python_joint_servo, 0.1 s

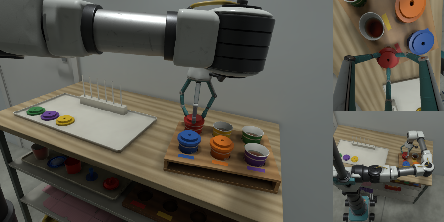R joints 78 86 -81 93 -91 86 63, 435 -517 114, 0 1 -100, -54 84 0, 53, tips 0 -34 199, 27 16 199, -28 16 199. Torso joints 374. Base. Camera -289 -568 478, 88 19 -43, 23 -97 5
arm.servo_j([1.364, 1.507, -1.410, 1.616, -1.590, 1.495, 1.103])
arm.gripper.move(0.053)
arm.move_thumb(0.000, -0.034, 0.199)
arm.move_index(0.027, 0.016, 0.199)
arm.move_middle(-0.028, 0.016, 0.199)
torso.move(0.374)
base.move(0.000, 0.000, 0.000)

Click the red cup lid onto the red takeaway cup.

arm.servo_j([1.337, 1.502, -1.425, 1.608, -1.594, 1.452, 1.101])
arm.gripper.move(0.038)
arm.move_thumb(0.000, -0.032, 0.199)
arm.move_index(0.024, 0.014, 0.199)
arm.move_middle(-0.025, 0.014, 0.199)
